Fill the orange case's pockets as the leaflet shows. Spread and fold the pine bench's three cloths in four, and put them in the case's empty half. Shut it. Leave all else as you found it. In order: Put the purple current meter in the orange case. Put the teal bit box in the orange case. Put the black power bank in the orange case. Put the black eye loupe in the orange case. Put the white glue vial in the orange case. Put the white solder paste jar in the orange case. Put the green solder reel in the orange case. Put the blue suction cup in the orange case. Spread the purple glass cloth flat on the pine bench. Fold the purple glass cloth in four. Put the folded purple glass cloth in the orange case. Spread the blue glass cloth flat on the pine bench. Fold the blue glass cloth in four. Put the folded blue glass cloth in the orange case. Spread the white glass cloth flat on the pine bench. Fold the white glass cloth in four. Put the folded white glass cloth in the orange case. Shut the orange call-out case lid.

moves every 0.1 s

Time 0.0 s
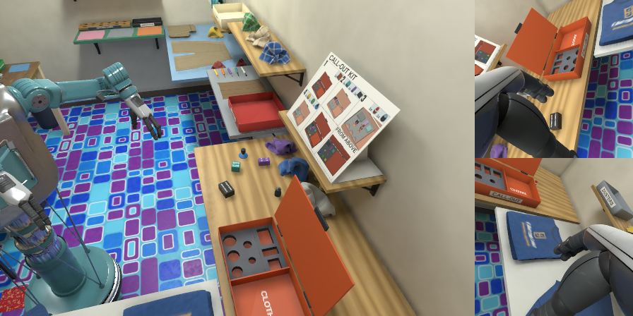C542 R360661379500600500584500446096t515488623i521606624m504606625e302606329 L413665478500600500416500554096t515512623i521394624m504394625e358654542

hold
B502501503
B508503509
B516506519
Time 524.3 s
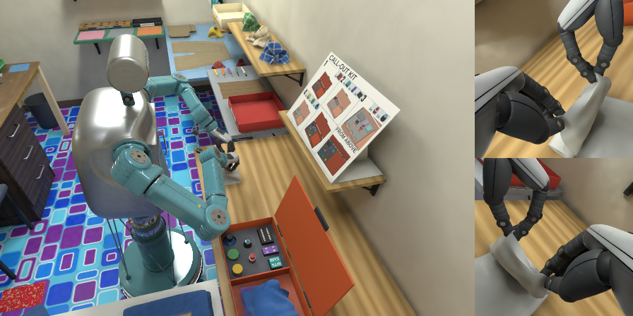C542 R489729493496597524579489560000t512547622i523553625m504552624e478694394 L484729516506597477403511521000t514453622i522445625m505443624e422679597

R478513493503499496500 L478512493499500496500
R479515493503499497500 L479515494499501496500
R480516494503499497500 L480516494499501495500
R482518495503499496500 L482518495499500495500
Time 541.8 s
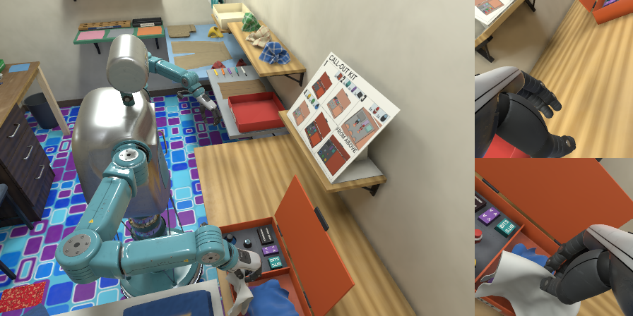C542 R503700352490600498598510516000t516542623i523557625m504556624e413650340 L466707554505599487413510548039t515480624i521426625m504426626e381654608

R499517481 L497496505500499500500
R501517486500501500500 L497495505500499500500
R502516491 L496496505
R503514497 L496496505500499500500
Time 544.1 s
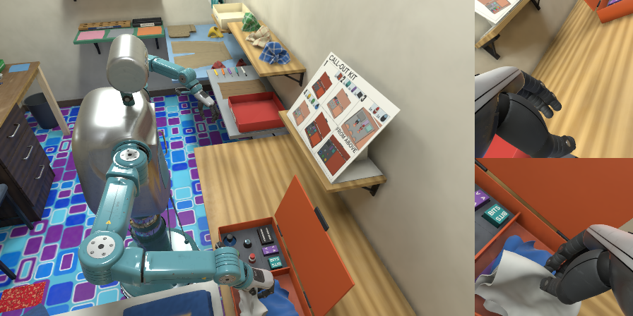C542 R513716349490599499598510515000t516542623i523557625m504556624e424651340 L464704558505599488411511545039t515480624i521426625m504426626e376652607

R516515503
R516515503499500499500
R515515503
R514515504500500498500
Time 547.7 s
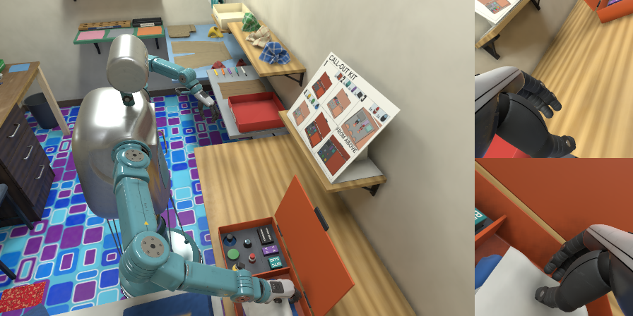C542 R537740355522597503596477514020t515529625i521565626m504565625e444659345 L464704558505599488411511545039t515480624i521426625m504426626e376652607

Re499501500
Re500500501
Re500500501
Re500500501
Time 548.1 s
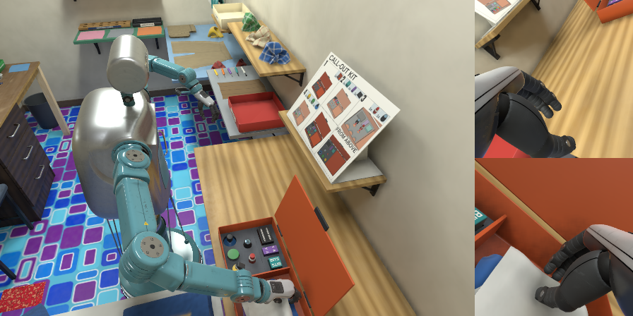C542 R537740355522597503596478514020t515529625i521565626m504565625e444659345 L464704558505599488411511545039t515480624i521426625m504426626e376652607

Re500501501
Re500501500
Re500501500
Re500500501
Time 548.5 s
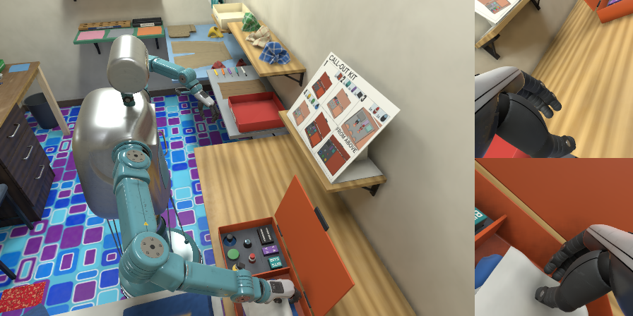C542 R537740355522597503596478514020t515529625i521565626m504565625e444659345 L464704558505599488411511545039t515480624i521426625m504426626e376653607

Re500500501
Re500500501
Re500501501
Re500501500
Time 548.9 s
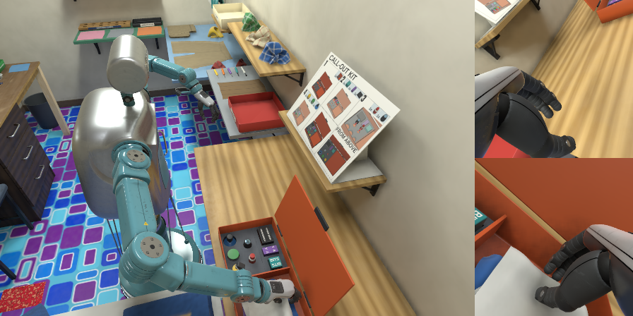C542 R537740355522597503596478514020t515529625i521565626m504565625e444659345 L464704558505599488411511545039t515480624i521426625m504426626e376652607

R500500501e500501500
Re480533499
Re476542499
Rt500499500m500501500e472552501
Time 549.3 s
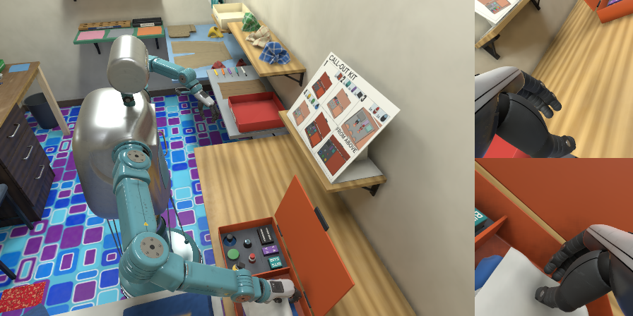C542 R537740355522597503596478514020t515529625i521565626m504565625e444659345 L464704558505599488411511545039t515480624i521426625m504426626e376653607

R501498500500499497500e474544499 Le499500500
R503495500501498493500i500501500e470549499 Le499500500
R504492500502498492500t500499500m500501500e464561502
R504486498502497491500e463558501
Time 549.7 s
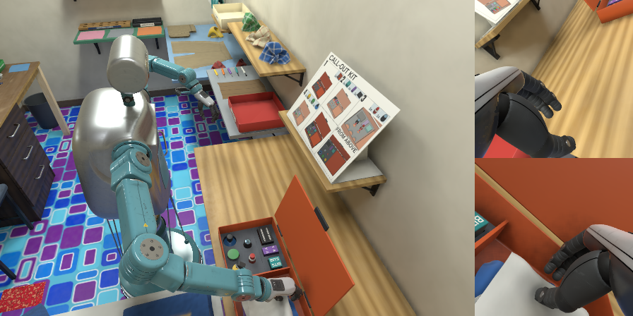C542 R540739359525597505595475518022t515528625i521565626m504566625e444661345 L464704558505599488411511545039t515480624i521426625m504426626e376652607

R498482485501499493500t500498500i500502500m500502500
R492477470500500497500t500499500i500501500m500505501
R487467462498500502500t500498500i500502500m500508502
R483462462495498508500t500500499i500500499m500508502
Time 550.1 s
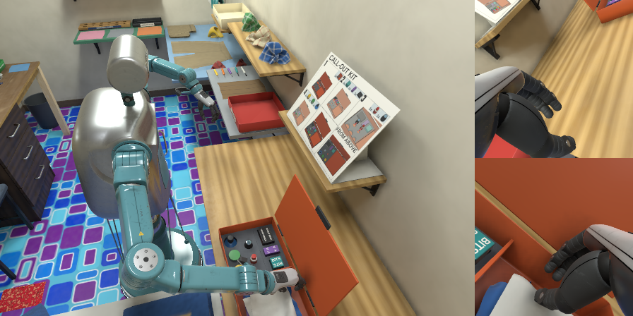C542 R541735361527596508593472522025t515527625i521567626m504566625e439671345 L464704558505599488411510545039t515480624i521426625m504426626e376652607

R482461473495496513500t500499500i500501500m500503500
R487467490495494514500
R489474498495494515500t500499500i500502500
R487476497495495515500t500499500
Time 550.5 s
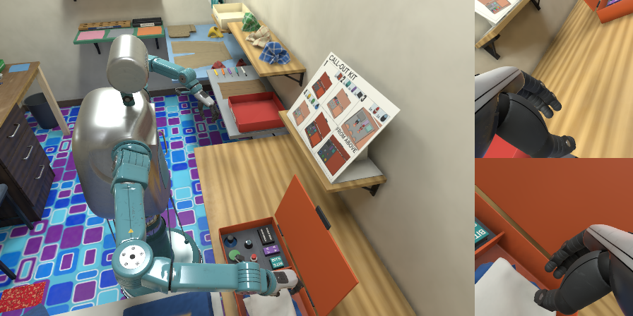C542 R534722354508600502595492530028t515526624i521568626m504569625e437663343 L464704558505599488411511545039t515480624i521426625m504426626e376652607

R484477496495496515500
R483478495495496515500t500499500
R484480496495496514500
R486483497495496513500
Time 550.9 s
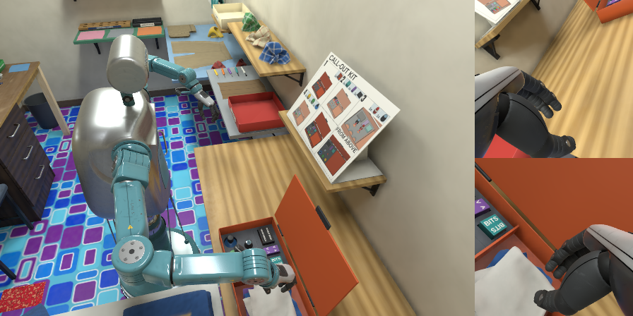C542 R526713351487599495593513535029t515525624i521569625m504569625e439659343 L464704558505599488411511545039t515480624i521426625m504426626e376652607

R490488498496497509500
R494492498498499506500
R496496499499500503500
hold
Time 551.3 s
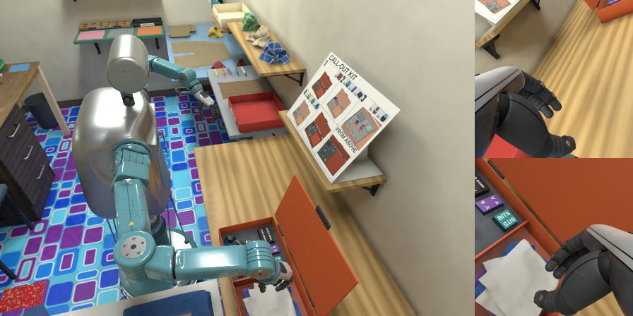C542 R522709350478597491590524537029t515525624i521569625m504569625e441656344 L464704558505599488411511545039t515480624i521426625m504426626e376652607

R500500500
hold
hold
R500502502501500499500t500499500i500501500m500501500
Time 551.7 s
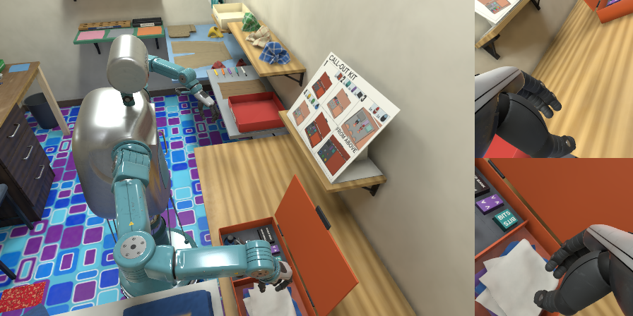C542 R522709350478597491590524537029t515525624i521569625m504569625e441656344 L464704558505599488411511545039t515480624i521426625m504426626e376652607

R500504504502502497500t500497500i500503500m500503500
R501508507504504494500t500496500i500504500m500504500
R501511510505505491500i500502500m500502500
R501514512506505490500t501495500i500505500m500505500e482525499
